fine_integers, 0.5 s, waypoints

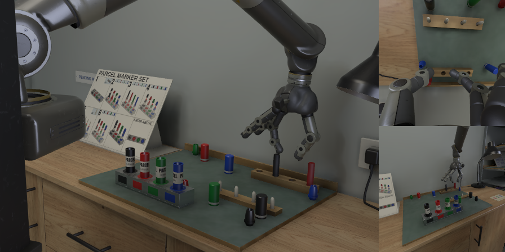R 563 -461 142, 2 7 -100, 42 90 7, 36, tips 0 -31 176, 30 125 157, 0 29 178, -30 125 157. Base. Camera -653 -564 480, 93 29 -23, 31 -95 2
56316,-46057,14225,6814,30593,1163,3618,0,-3072,17587,3034,12458,15678,0,2876,17825,-3034,12467,15691,0,0,0

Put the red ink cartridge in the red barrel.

60023,-51917,12679,6794,30497,907,3611,0,-3116,17578,3034,12469,15667,0,2949,17821,-3034,12445,15720,17,0,0
